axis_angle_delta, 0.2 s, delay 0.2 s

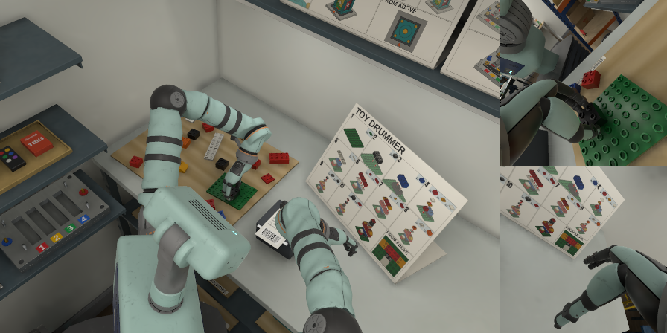R 461 85 186, 0 0 -100, 100 0 0, 81, tips 13 -10 103, 18 89 104, 3 90 105. L 301 446 35, 0 0 -100, 74 68 0, 26, tips 13 -19 104, 18 -57 105, 3 -58 105. Base. Camera 134 -476 1140, 16 67 -73, 98 -22 1

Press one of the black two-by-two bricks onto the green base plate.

right position: 0.0 0.0 0.0
left position: -0.1 0.0 -1.1; rotation: 0.66 -0.38 -0.65 0.2; gripper: 1.1; thumb: 0.2 -2.3 -0.7; index: -0.1 1.5 -0.4; middle: 0.0 0.7 -0.2
base: 0.0 0.0 0.0
